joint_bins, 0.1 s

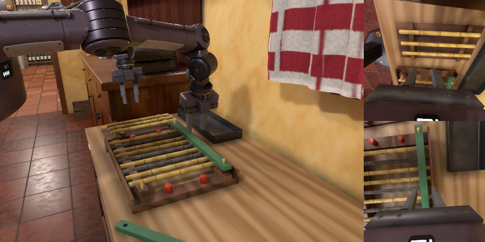R joints 94 -7 -112 36 -70 31 39, 614 45 106, -4 24 -97, 99 17 0, 37. L joints 121 72 -123 114 -74 14 51, 428 304 142, 3 -19 -98, 98 17 0, 36. Torso joints 628. Base. Camera 385 -742 430, 21 91 -35, 97 -24 -3

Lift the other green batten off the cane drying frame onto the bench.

128 128 128 128 128 128 128 86 128 128 128 128 128 128 128 83 128 128 128 128
